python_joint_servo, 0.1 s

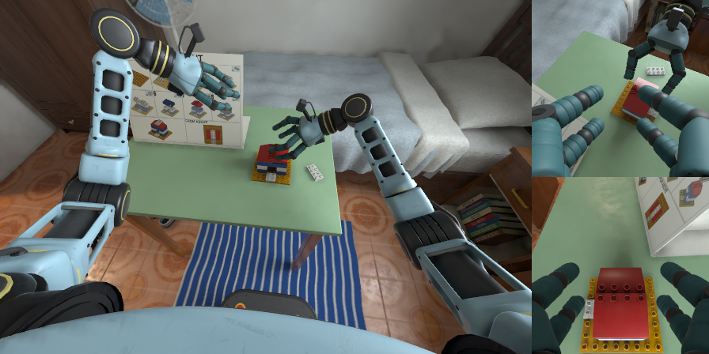R joints 45 13 -31 77 80 -80 34, 549 23 846, 1 83 -56, 100 -2 -1, 74, tips 19 -46 131, 19 45 131, -19 45 131, -19 -45 131. L joints 47 28 -9 100 74 -97 63, 554 154 985, 34 -68 -64, -89 -45 0, 31, tips 19 24 131, 19 -23 131, -19 -24 131, -19 24 131. Torso joints 571. Base. Camera 126 9 1260, 57 7 -82, 12 -99 0
right.servo_j([0.786, 0.230, -0.544, 1.342, 1.402, -1.392, 0.589])
right.gripper.move(0.074)
right.move_thumb(0.019, -0.046, 0.131)
right.move_index(0.019, 0.045, 0.131)
right.move_middle(-0.019, 0.045, 0.131)
right.move_ring(-0.019, -0.045, 0.131)
left.servo_j([0.816, 0.481, -0.162, 1.739, 1.285, -1.699, 1.103])
left.gripper.move(0.031)
left.move_thumb(0.019, 0.024, 0.131)
left.move_index(0.019, -0.023, 0.131)
left.move_middle(-0.019, -0.024, 0.131)
left.move_ring(-0.019, 0.024, 0.131)
torso.move(0.571)
base.move(0.000, 0.000, 0.000)

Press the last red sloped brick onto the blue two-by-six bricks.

right.servo_j([0.806, 0.231, -0.566, 1.346, 1.375, -1.404, 0.615])
right.gripper.move(0.051)
right.move_thumb(0.019, -0.034, 0.131)
right.move_index(0.019, 0.032, 0.131)
right.move_middle(-0.019, 0.033, 0.131)
right.move_ring(-0.019, -0.033, 0.131)
left.gripper.move(0.032)
left.move_index(0.019, -0.024, 0.131)
